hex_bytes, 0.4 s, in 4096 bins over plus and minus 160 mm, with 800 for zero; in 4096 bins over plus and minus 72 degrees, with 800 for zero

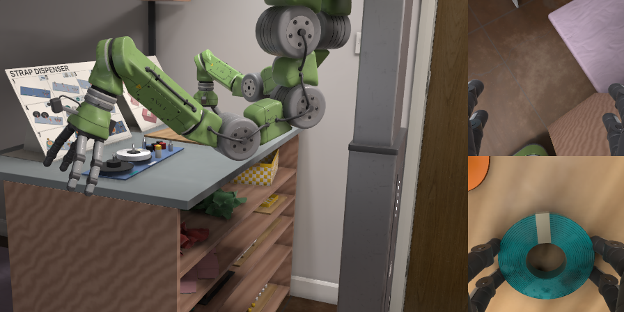R -98 421 2089, 0 100 0, -100 0 1, 90, tips 19 -53 147, 18 53 148, -18 54 148, -18 -52 148. L -322 316 1074, -38 91 -17, -56 -8 83, 126, tips 18 74 147, 18 -74 147, -18 -74 147, -18 74 147. Base. Camera 449, 1 24 97, 100 -3 0

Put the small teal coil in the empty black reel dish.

A238B56F67FE8026A366D800800800800800800800800800800800800800800800800800800000800800800800800800800800800800800800800800800
